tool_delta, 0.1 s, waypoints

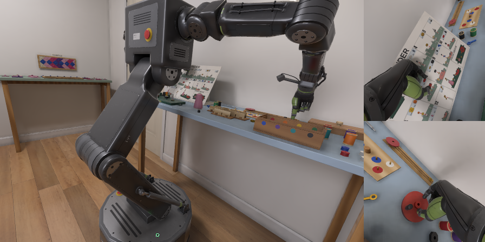R 544 154 760, 0 100 0, 56 0 83, 19, tips 15 23 125, 16 70 125, 6 44 74, -10 40 66, -21 39 60. L 16 10 1318, 0 100 1, -99 0 -11, 13, tips 15 -27 124, 15 -67 125, 6 -44 74, -10 -41 66, -21 -40 60. Base. Camera 1005, 3 28 96, 100 -9 0

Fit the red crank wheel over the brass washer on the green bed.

R500500502500500499499t500500500i500500500m499500500r500500500l500500500 L500501500500500500499i500500500m500500500r500500499l500500499 B500499500
